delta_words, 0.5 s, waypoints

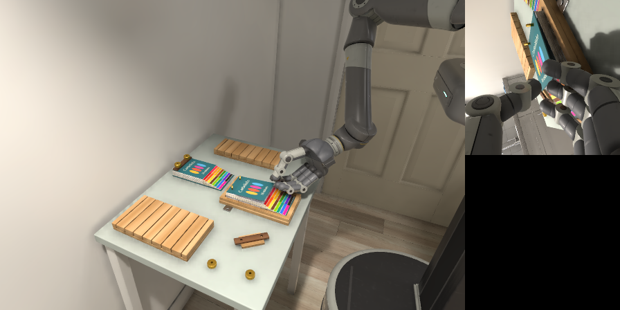R 134 529 713, -86 39 -32, 42 91 -2, 6, tips 0 -14 175, 30 8 175, 0 16 179, -30 7 175. Base. Camera 599, 0 53 85, 100 1 0

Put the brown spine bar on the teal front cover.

R right 20 up 20 near 15 tipaway 3 ccw 6 tipleft 1 close 1t500498501i500505502m500498500r500506503 B500500500
